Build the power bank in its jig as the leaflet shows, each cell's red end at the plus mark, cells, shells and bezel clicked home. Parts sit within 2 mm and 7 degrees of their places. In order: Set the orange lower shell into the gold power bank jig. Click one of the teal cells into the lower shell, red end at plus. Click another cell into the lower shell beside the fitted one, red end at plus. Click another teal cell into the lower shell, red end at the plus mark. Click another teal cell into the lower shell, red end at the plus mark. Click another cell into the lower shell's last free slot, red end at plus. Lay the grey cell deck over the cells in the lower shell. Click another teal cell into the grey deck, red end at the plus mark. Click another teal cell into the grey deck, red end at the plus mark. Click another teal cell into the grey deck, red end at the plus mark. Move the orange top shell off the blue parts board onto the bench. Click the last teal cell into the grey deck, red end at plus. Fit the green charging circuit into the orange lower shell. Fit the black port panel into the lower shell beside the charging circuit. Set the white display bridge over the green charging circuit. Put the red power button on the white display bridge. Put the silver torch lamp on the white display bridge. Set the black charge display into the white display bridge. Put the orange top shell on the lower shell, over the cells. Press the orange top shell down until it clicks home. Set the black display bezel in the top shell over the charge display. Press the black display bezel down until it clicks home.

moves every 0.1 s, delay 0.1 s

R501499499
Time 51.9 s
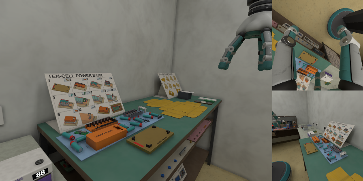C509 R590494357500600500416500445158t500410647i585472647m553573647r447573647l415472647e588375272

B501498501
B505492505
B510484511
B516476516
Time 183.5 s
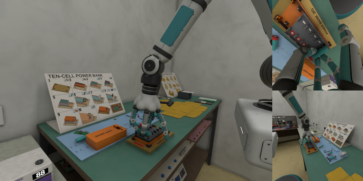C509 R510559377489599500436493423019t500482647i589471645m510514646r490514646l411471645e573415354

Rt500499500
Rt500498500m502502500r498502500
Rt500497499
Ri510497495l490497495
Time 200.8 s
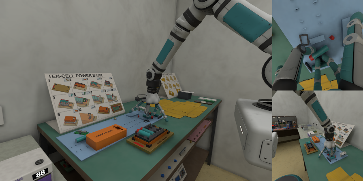C509 R523569448496599511537491592027t500479647i611464631m512518647r487517647l388464630e569431388

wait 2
Rt500504500i501500499m498497500r502497500
Rt500506500m497495500r503496500
Rr503496500
Rt500506500i502499498m497495500r503496500
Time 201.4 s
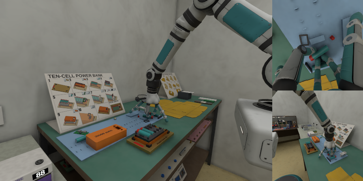C509 R523569448496599511537492592020t500482647i611464631m510515647r489515647l388464630e569431388

Rt500503499m499498499r501499499
Rt500506496i501499499m497496497r502496497l501500501
Rt500509494i497501502m496494495r504494495l506502505
Rt500510494i494502505m495493495r504493496
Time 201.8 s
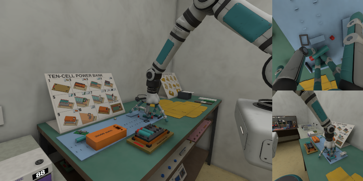C509 R523569448496599511537492592017t500484647i611464631m509514647r490514646l388464630e569431388

Rt500509495i494502505m496493496l506502505
Ri494502505l506502505
Ri494502505l506502505
Ri494502504l506502504
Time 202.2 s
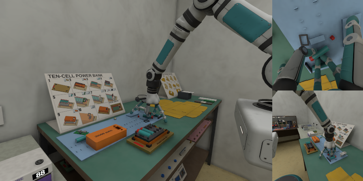C509 R523569448496599511537491592016t500484646i604466637m509514646r490514646l396466636e569431388

Ri495502504l506502504
R501493499i497501502l506502504
R500484499i497501502l507502504
R500473495500494500500i499500500
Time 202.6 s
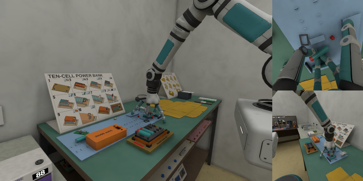C509 R523568448496599511537491592016t500484646i599468641m509514646r490514646l403469641e570430386

R499463488500485499500
R499466480500474498500i504499497m497493497l503501501
R498480472500464498500
R497493468500458497500l503501501
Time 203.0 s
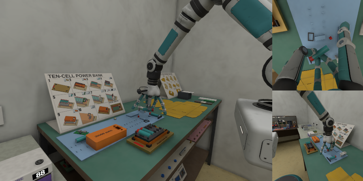C509 R522555442494599510510491599016t500484646i594469644m509514646r490514646l408470644e574422377

R497498467501456497500
R497499467501456498500
R497499466501456499500
R498499466502456499500
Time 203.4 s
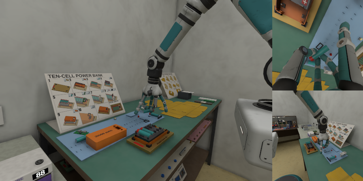C509 R521554427493599507448490585016t500484646i594470644m509514647r490514646l410471645e576419371

R498499467502456499500
R498499467502456499500
R497500467503456500500
R497499467503456500500
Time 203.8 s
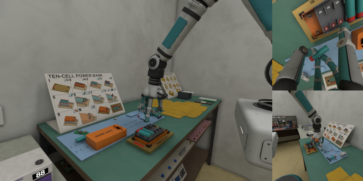C509 R519554413490599505407489535016t500484646i594470644m509514647r490514646l410471645e578416364

R498499467502457501500
R498499467502457501500
R498499467502456501500
R498499468501458502500t500508496m497492496r503493497
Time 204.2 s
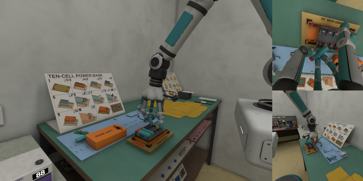C509 R518554398487599502405488471016t500484646i594470644m509514647r490514646l410471645e580414359

R498499471501461502500
R499500477501469502500
R499502485500479502500
R500502493500489501500
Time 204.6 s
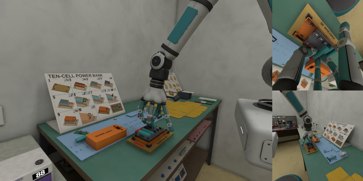C509 R516555386485599496434487426016t500484647i594470644m509513647r491514646l410471645e580413356

R501501497
R502500499499499500500
hold
R501499501
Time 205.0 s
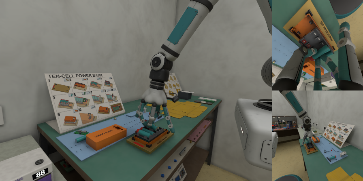C509 R516555385485599495437486424016t500484647i594470644m509513647r491514646l410471645e580413356

hold
hold
hold
R501501502
R501503503
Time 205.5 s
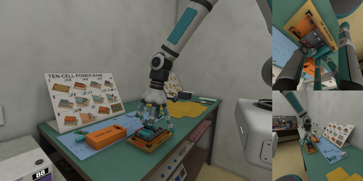C509 R516556386485599495437486424016t500484647i594470644m509513647r491514646l410471645e580413357

R501505502
R501505500499501499500
R502504500497501497500
R501502500496500495500
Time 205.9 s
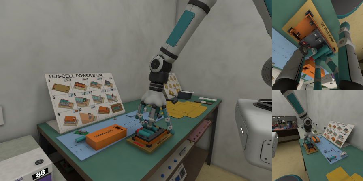C509 R516558386487599493436486424016t500484647i594470644m509513647r491514646l410471645e577415358

R501500501497500496500
R501500500m498493496r502493496
hold
hold
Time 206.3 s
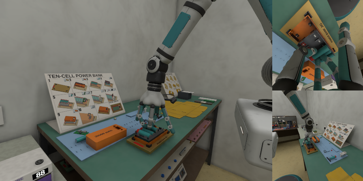C509 R516558386490599490436486425016t500483647i594470644m509513646r490513646l410471645e576415359

Rt500507497i504498497m498495498r501495498
Rt500502499i502499499m499498500r501498500
Rt500500499i501500500m500501500r500501500
Rt500500499m501501500
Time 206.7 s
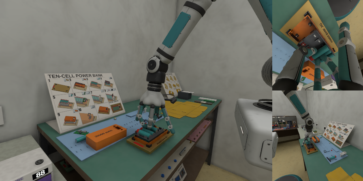C509 R516558386490599490436486425017t500482647i595469643m509513646r490513646l410471645e576415359

Rt500500499r499501500
Rt500499500m502501500r499501500
Rt500497500i503499498m503504500r497504500l496499498
Rt500497500
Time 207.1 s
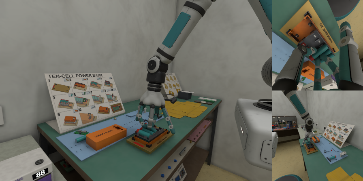C509 R516558386490599490436486425020t500480647i595469643m510514646r490514646l410471644e576415359

hold
Rr498503501
Rm501502501
hold
R501498500m501502501
R503491501501500499500
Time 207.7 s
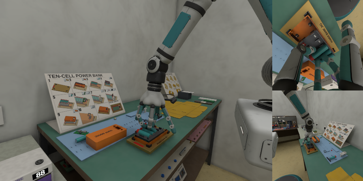C509 R517557386491599490435487425027t500478647i598469642m512517646r487518646l407470643e576415359

R505485503503500497500i503499498m501501501r500500501l496498498
R509488505506500494500i509497493r501499500l490496494
R511495507508500492500i511496491l488496492
R508503505505500494500i511496491m500499500l488496491
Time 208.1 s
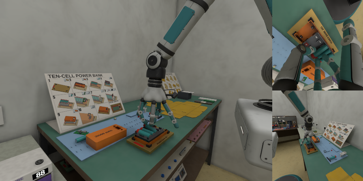C509 R520554388498600498435497424027t500478647i604466637m513518647r487518647l399467638e578414356

R503506502i508497493l490497492
R501508500
R502508500r499501501l495499496
R502509500i502499498
